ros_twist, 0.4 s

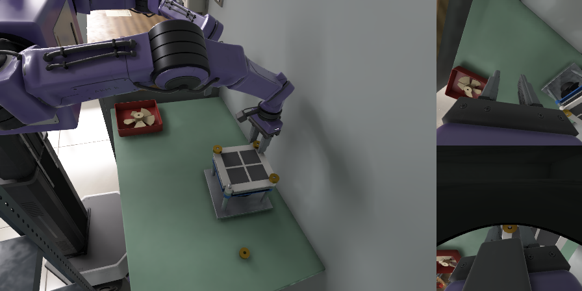R 627 -175 150, 0 0 -100, 26 -96 0, 40. L 502 88 194, 0 0 -100, 44 -90 0, 40. Base. Camera 288 -655 696, 27 64 -71, 96 -27 13

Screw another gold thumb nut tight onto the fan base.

right_twist: {linear: {x: -0.001, y: 0.001, z: -0.001}, angular: {x: -0.01, y: -0.01, z: 1.96}}
right_gripper: {position: 0.040}
left_twist: {linear: {x: 0.000, y: 0.000, z: 0.000}, angular: {x: 0.00, y: 0.00, z: 0.00}}
left_gripper: {position: 0.040}
cmd_vel: {linear: {x: 0.000, y: 0.000}, angular: {z: 0.000}}
